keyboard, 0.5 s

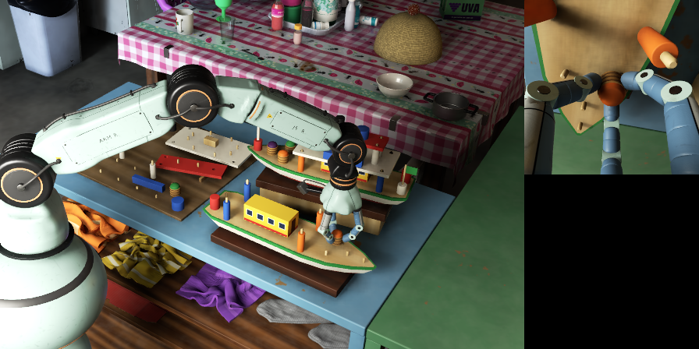R 202 1030 1231, 0 100 -1, 74 0 67, 24, tips 0 -20 146, 18 9 146, -17 10 146. Base. Camera 1124, 1 57 82, 100 -3 0

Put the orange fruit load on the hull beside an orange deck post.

> f2 x14 thumb 0 -7 3 index 9 6 5 middle -10 6 5
